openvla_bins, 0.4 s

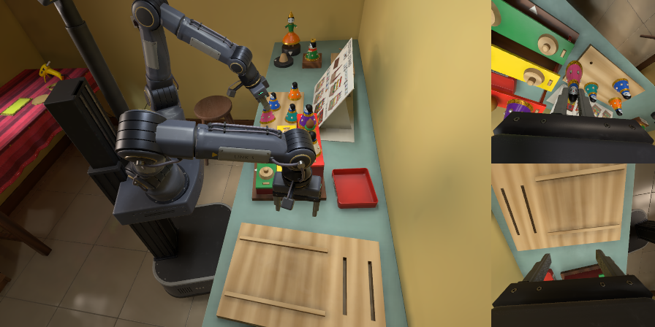R 136 121 761, 12 68 73, -96 -11 26, 86. L 79 -225 1103, 44 53 73, -35 -65 68, 17. Base. Camera 1670, -12 -68 -72

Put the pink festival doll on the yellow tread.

128 128 128 128 128 128 200 132 169 64 133 152 153 35 128 128 128
